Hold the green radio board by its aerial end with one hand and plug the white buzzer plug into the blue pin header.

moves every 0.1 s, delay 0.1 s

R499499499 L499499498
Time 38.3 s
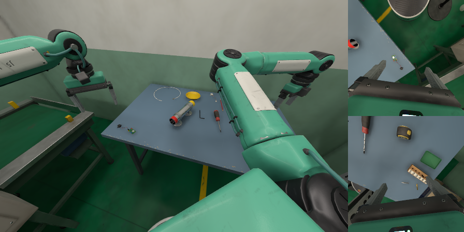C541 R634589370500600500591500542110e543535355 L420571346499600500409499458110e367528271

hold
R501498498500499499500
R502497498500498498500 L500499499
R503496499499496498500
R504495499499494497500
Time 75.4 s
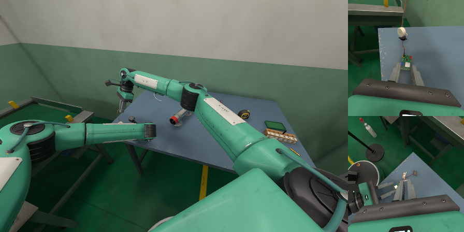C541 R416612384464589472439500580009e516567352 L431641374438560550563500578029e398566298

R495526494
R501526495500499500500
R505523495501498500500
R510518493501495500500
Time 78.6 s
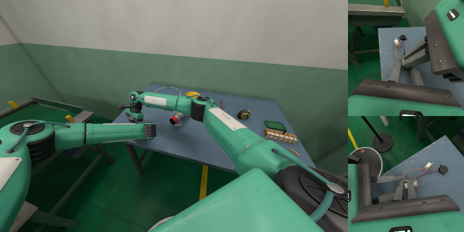C542 R429639373473589463423502563009e529581353 L431641374438560550563500578029e398566298

hold
hold
hold
hold
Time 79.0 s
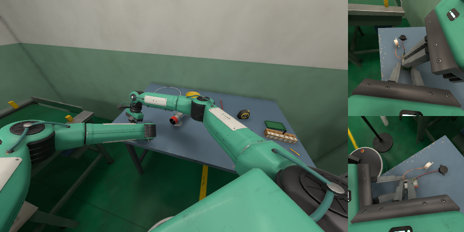C542 R429638373473589463423502563009e529581353 L431641374438560550563500578029e398566298

hold
hold
hold
hold
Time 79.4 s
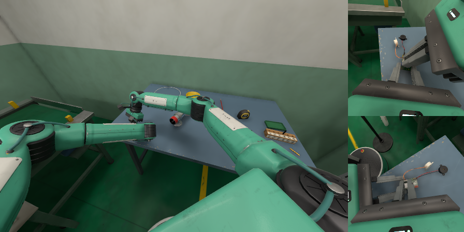C542 R429638373473589463423502563009e529581353 L431641374438560550563500578029e398566298

R501499499
R501500499
hold
R500501499
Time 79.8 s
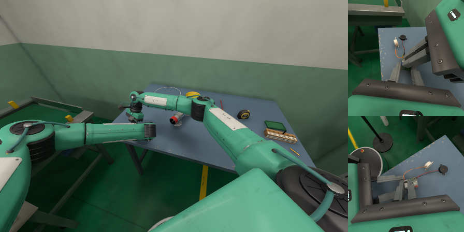C542 R429639374473589463423502563009e529581353 L431641374438560550563500578029e397566298

R500502499
R500502499
R500502499
R500503499
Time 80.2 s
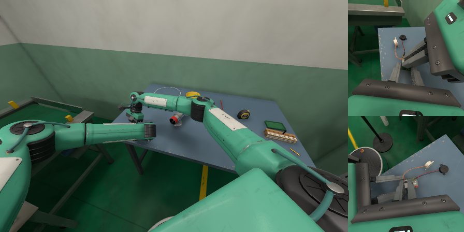C541 R429639374472589463423502563009e529581353 L431641374438560550563500578029e398566298

R501503499
R501504499
R501504499
R501505499
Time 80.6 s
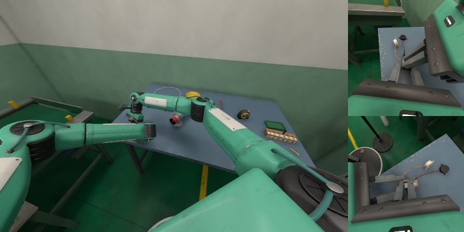C541 R429640374472589463422502563009e529582353 L431641374438560550563500578029e397566298

R500505499
R500505499
hold
R500499499500500500500
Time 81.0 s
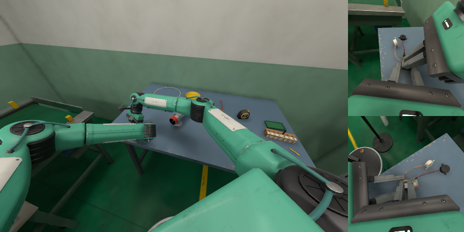C541 R429641374472589463422502563009e528582353 L430641374438560550563500578029e397566298

L500499499
hold
hold
hold
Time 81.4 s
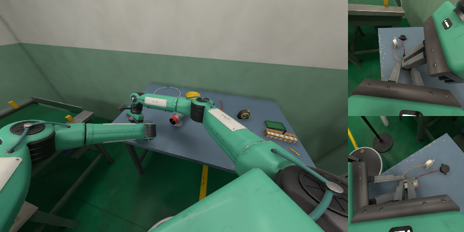C541 R429641374472589463422502563009e529582353 L430641374438560550563500578029e398566298

hold
hold
R501499499
hold
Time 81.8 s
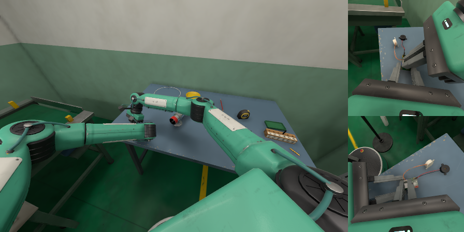C542 R429641374472589463422502563009e529582353 L430641374438560550563500578029e398566298

hold
hold
hold
hold
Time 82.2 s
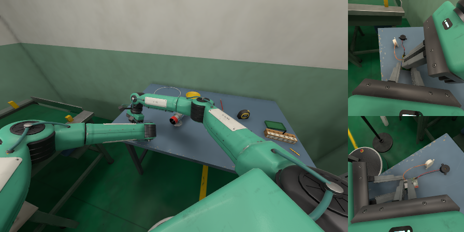C542 R429641374472589463422502563009e529582353 L431641374438560550563500578029e398566298

R500498499
hold
hold
hold
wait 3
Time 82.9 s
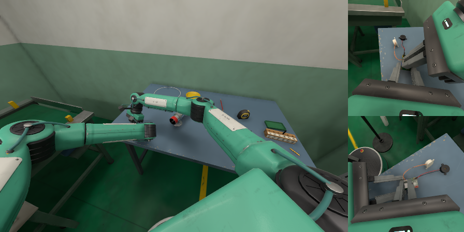C542 R429641374472589463422502563009e529582353 L431641374438560550563500578029e398566298

R500498499500500500507
hold
hold
hold
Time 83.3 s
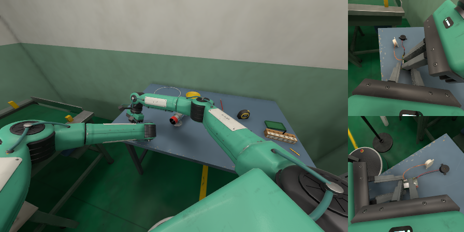C542 R429640374472589463423502563016e529582353 L430641374438560550563500578029e398566298

hold
hold
R501496500
R503491501
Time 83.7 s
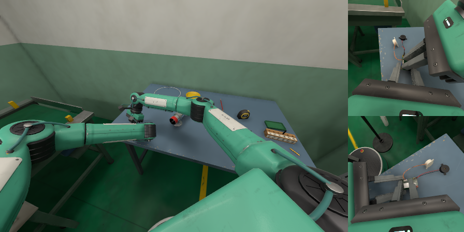C542 R429640374472589463422502563016e529582353 L430641374438560550563500578029e397566298

R504483505 L500500499500500500510
R505475509
R506469513
R507466517
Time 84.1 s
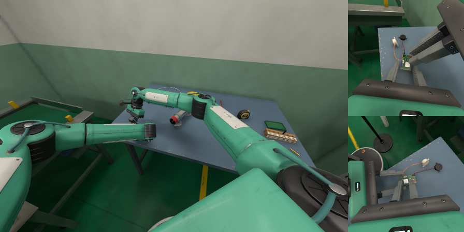C542 R431632377472589463423502563016e530578354 L431642374438560550563500578039e398566298

R506466518 L501496498
R506468517 L505493495
R505472515 L509487492500500499500
R504477512 L512480490498500498500
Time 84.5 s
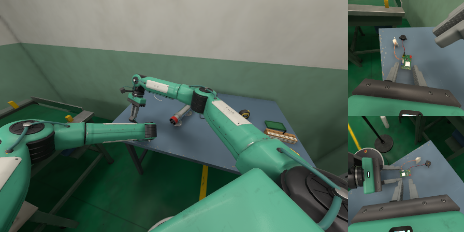C542 R434618385472589463423502563016e529571355 L432640372438560550563500578039e398565298

R503485506 L512473489497500496500
L511469490496500495500
L509467491495500494500
R500499499 L509468492495500494500
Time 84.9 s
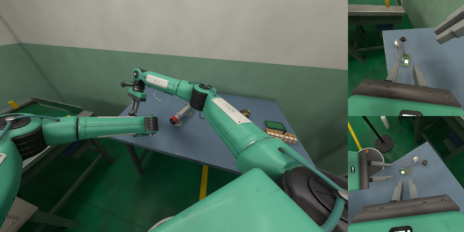C542 R435613388472589463423502563016e528567355 L438626368443568546563500578039e394557297

L508471493496500495500
L506477494497500496500e496487497
L503485496498500497500
L501493498
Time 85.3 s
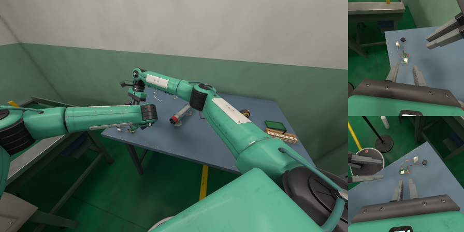C542 R435612388472589463423502563016e527567355 L440616366448574543563500577039e393551296

hold
L500499499
hold
hold
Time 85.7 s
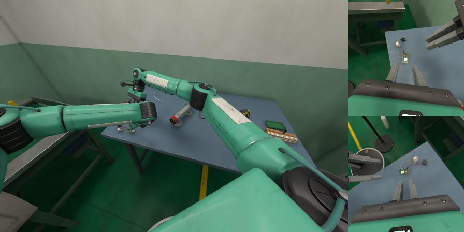C542 R435612388472589463423502563016e527567355 L440615366448574543563500577039e393551296

hold
hold
hold
hold
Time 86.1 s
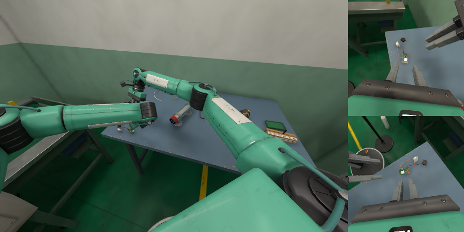C542 R435612388472589463423502563016e527567355 L440615366448574543563500577039e393551296

done
